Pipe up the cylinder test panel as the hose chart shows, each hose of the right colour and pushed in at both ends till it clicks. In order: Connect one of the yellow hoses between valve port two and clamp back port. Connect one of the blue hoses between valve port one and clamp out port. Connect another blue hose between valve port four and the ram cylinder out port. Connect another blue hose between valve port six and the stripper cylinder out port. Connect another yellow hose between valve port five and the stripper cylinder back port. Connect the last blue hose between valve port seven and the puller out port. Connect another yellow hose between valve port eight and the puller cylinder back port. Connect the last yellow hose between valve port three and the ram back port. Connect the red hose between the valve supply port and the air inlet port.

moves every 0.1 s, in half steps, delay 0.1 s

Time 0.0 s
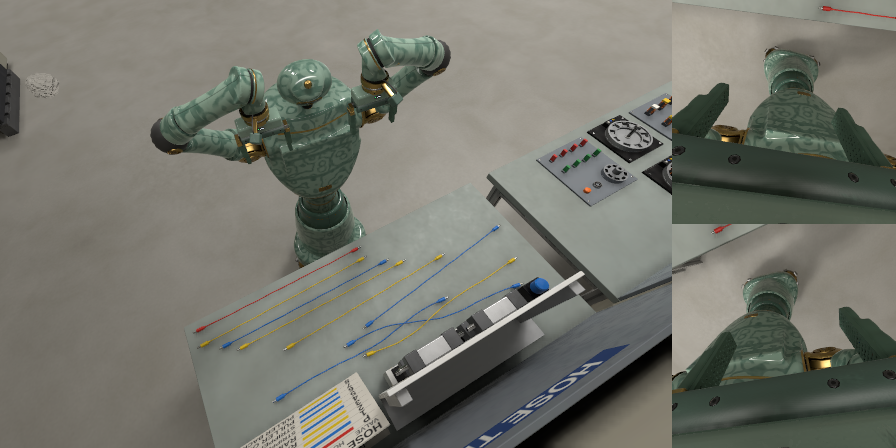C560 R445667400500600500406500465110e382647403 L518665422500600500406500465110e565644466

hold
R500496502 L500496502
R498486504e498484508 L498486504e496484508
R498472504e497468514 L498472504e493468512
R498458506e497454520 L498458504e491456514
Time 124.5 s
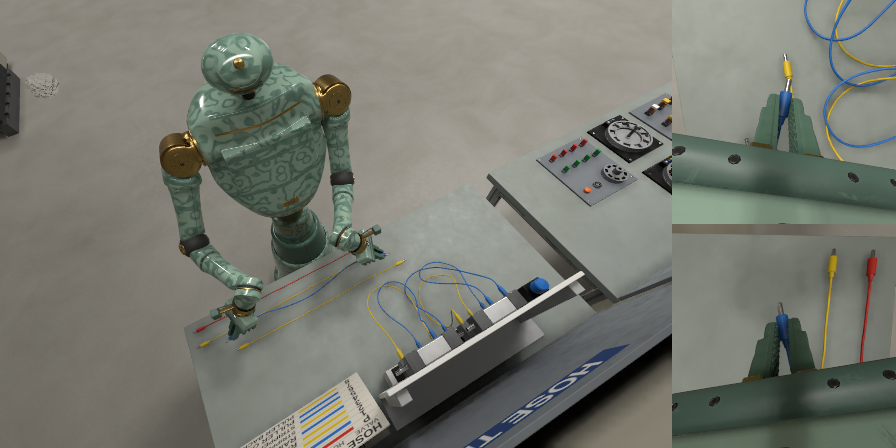C560 R402764297459579454426500568012e367732365 L527763363562579503505500400012e493738432

R567464523500464500500e510500496 L488458491500534500500
R567464523500464500500e512500495 L488458491500534500500
R569464523500462500500e514498493 L488458491500534500500
R569462525500462500500e516496491 L488456491500534500500
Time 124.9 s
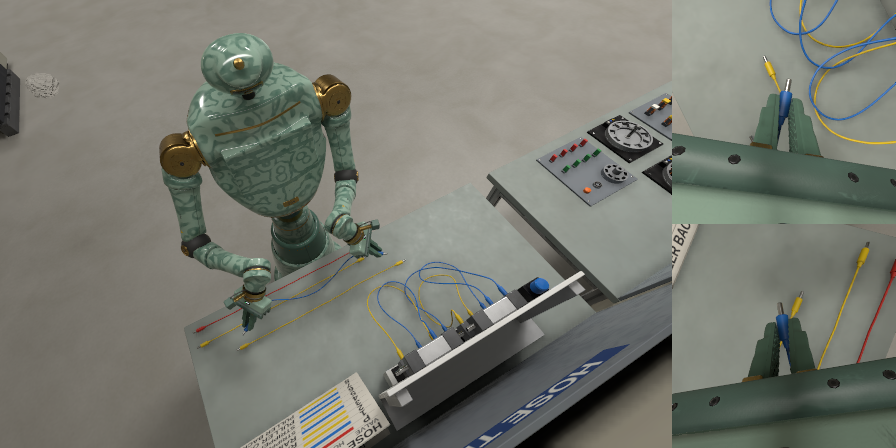C560 R417756302472579445411500546012e369732364 L524754361560579487480500402012e497739435

R569464525500464500500e517496487 L486456491500534500500
R567464525500464500500e519496485 L486458491500534500500
R567464525502464500500e521494485 L486458491500534500500
R567464525502464500500 L486458491500534500500
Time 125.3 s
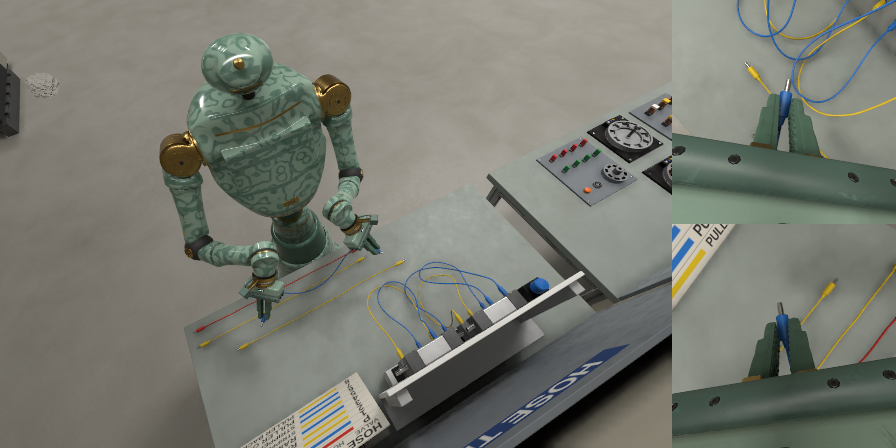C560 R431749308488579439402500520012e373731362 L521745359555579472455500411012e501738436

R569464525500464500500 L486458493500534500500e522494495
R569464525500464500500 L486458493500534500500e520494493
R569462527500462500500 L486456491500534500500e514494491
R569462527500462500500 L484456491500534500500e509492488
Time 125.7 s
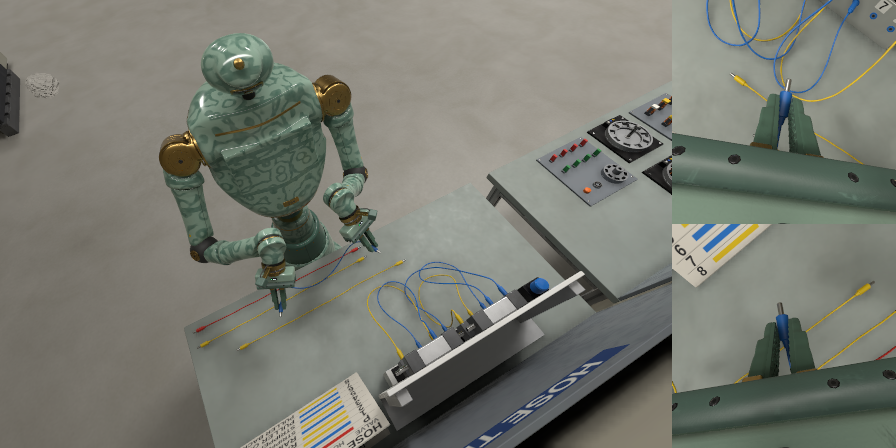C560 R446741313504579439400500493012e379730359 L518736357547578459434500425012e506737436

R567464527500464500500 L482458493500532500500e509494486
R567464529500464498500 L484458493500534500500e505494484
R567464529500464498500 L484458493500534500500e501492482
R563466527500466500500 L484460493500532500500e497492480
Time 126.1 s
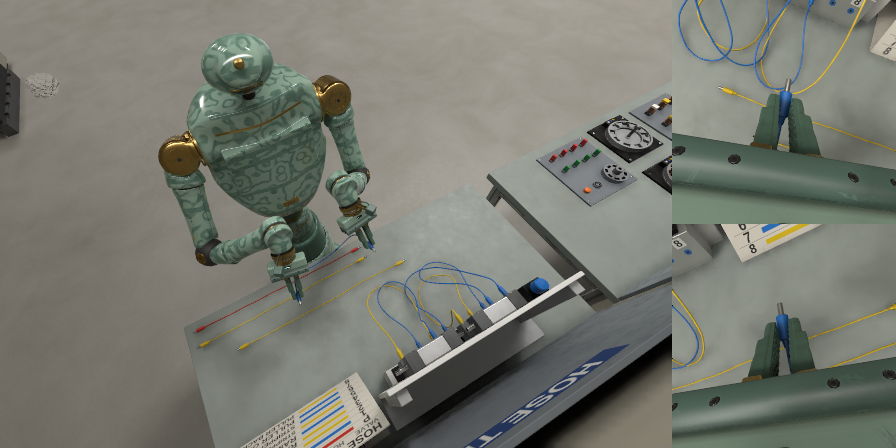C560 R461733319521579442406500466012e386727355 L514727355535578449417500444012e508736433

R539478516502478500500 L490474496500520500500e497494486
R514492507
hold
hold
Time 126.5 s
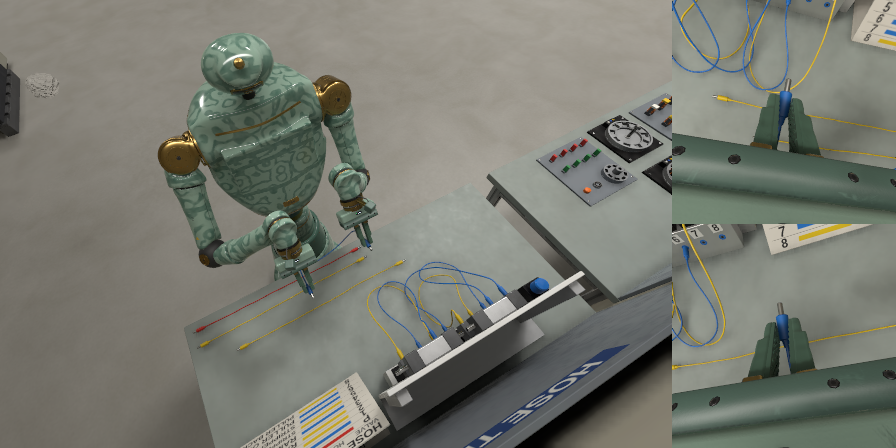C560 R468729322528579446411500454012e390724352 L513722355528579445411500454012e507735430

L500500500
hold
hold
hold
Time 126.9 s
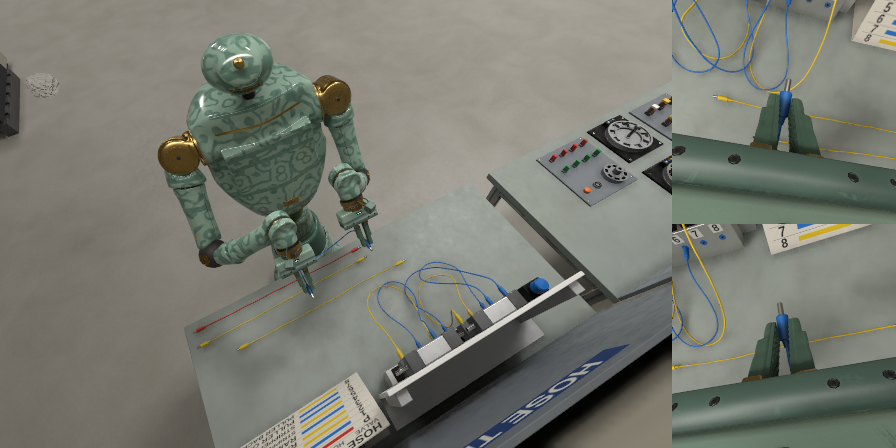C560 R468729322528579446411500454012e390724352 L513722355529579445411500454012e507735430

B503503500
R500498500 B508508500
B513514500
B518519500
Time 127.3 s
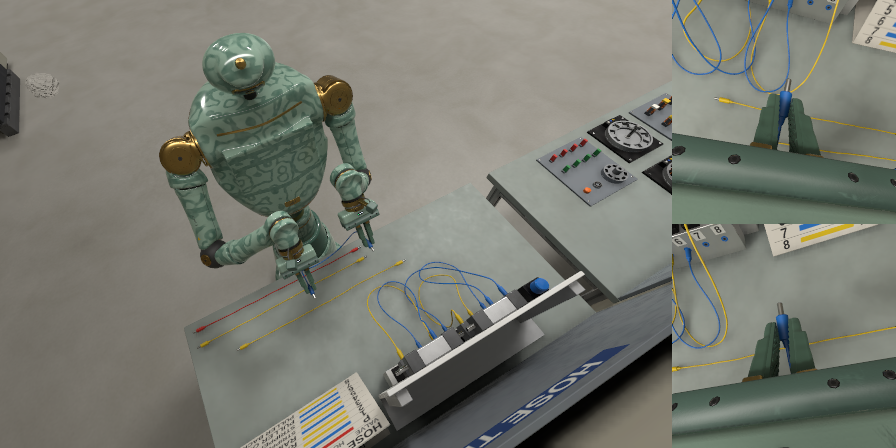C560 R470729321528579445411500454012e392724351 L515722354529578445411500454012e509735430

B522524500
B525527500
B527529500
B529531501
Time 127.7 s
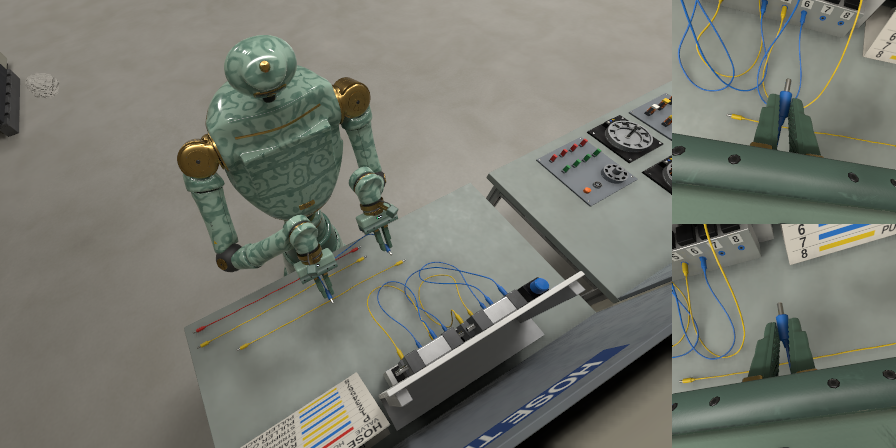C560 R484729317528579445411500454012e405724348 L529722350529579445411500454012e522735426

R500500500 B529532501
B528531500
B526528500
B524525500
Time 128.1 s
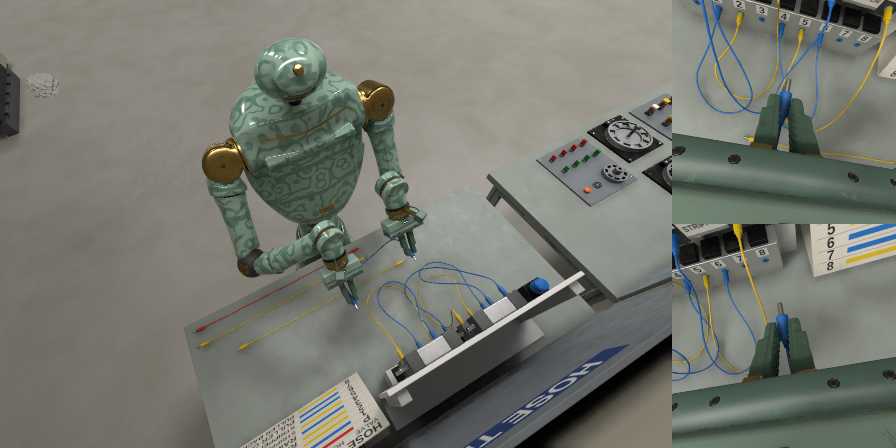C560 R502729312528579446411500454012e422724343 L547723345529579445411500454012e539735421

B520521500
B515516500
B510511500
B505506500
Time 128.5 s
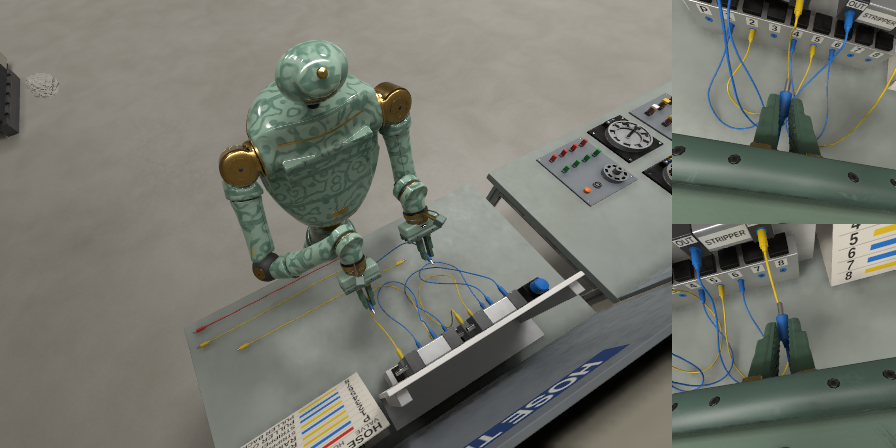C560 R513729309528579446411500454012e434724340 L558723342529579445411500454012e551735418

hold
hold
hold
hold
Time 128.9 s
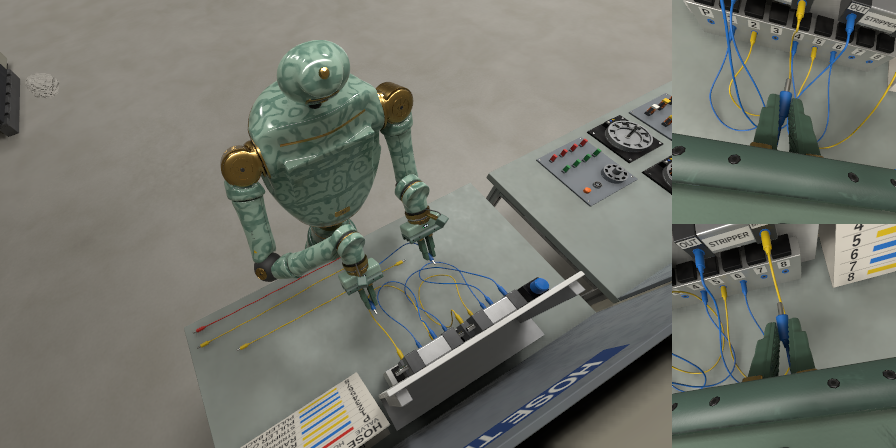C560 R514729309528579446411500454012e436724339 L559722342529578445411500454012e553735418

hold
hold
R509540484 L505490488
R523580467 L513480473
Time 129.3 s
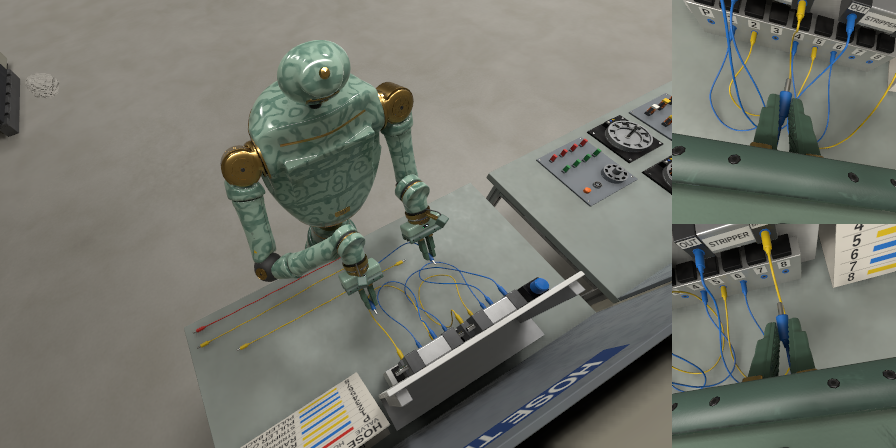C560 R514730309528579446411500454012e436724339 L559722342529579445411500454012e553735418

R526598457 L516476463
R526598459e489492488 L517476465
R526598461e498492490 L517476467
R526596461e510494496 L517474469
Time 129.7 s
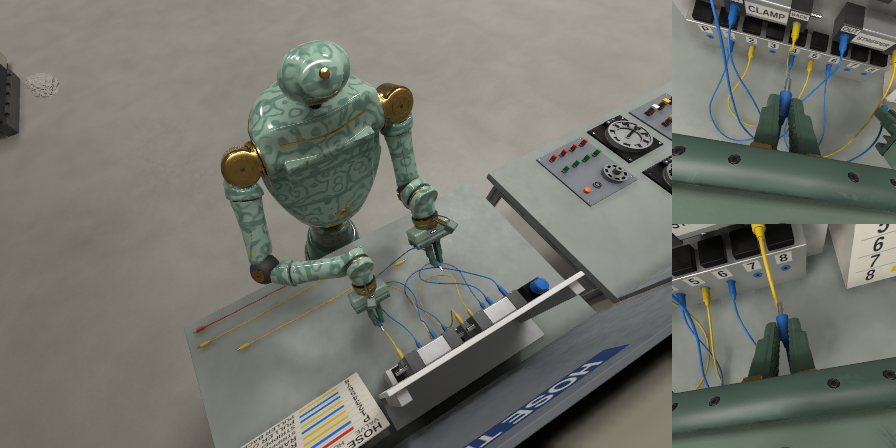C560 R520751300527579445411500455012e434722337 L562717335529579445411500454012e553732410

R526598461e520496501 L517474467500500500500
R522592463e524498501 L517478469
R513556477 L509486482
R504520492 L502494494
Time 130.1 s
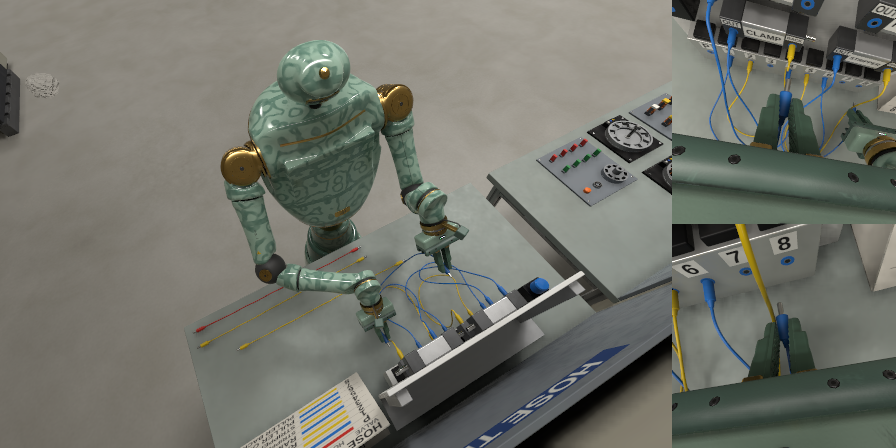C560 R525771292528579445411500454012e438721337 L566713328528579446411500454012e555727403

hold
hold
hold
hold
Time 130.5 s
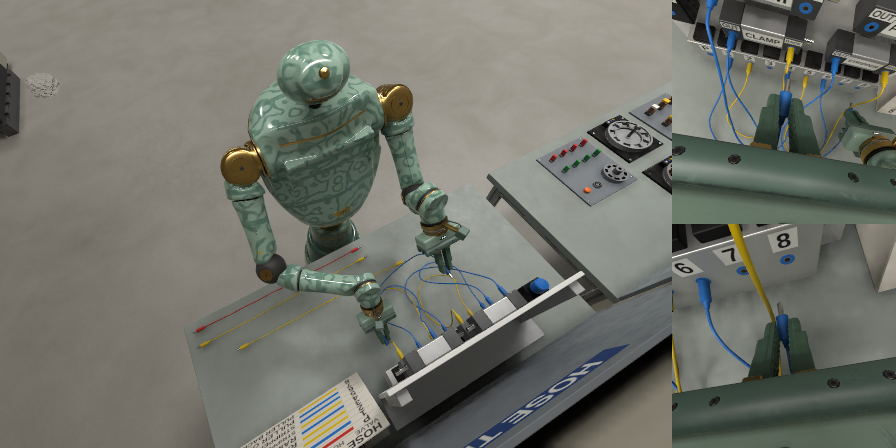C560 R525771292528579445411500454012e439721337 L566713328529579445411500454012e556726402

hold
hold
R504500500
R526504495
R548506488
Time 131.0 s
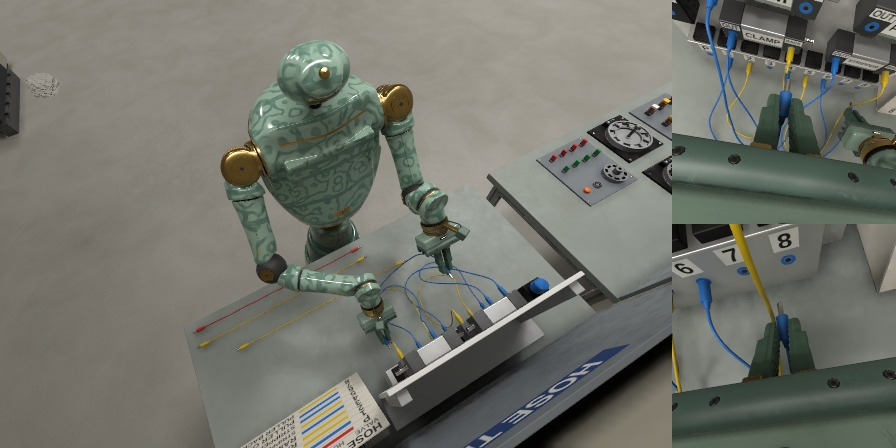C560 R526772292528579445411500454012e439721337 L566713328529579445411500454012e556726402

R555506484
R549504482
R533502479
R519500477
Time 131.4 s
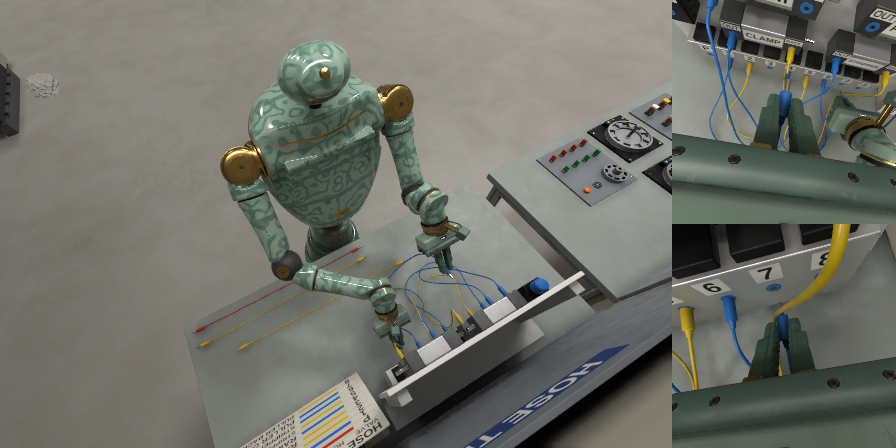C560 R537773288528579446411500454012e451718337 L566713328529579446411500454012e556726402

R511498479
R509498482
R511498481
R511500479
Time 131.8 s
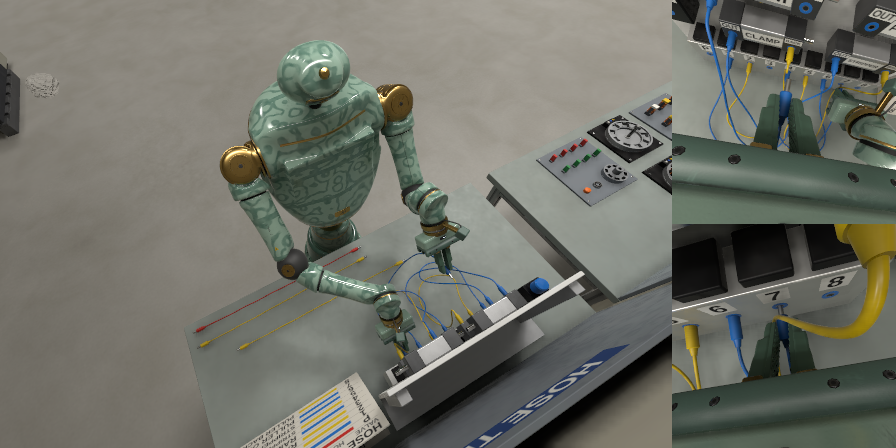C560 R539773284528579446411500454012e456715337 L566713328529579445411500454012e556726402

R513500477
R513500475
R513500475
hold
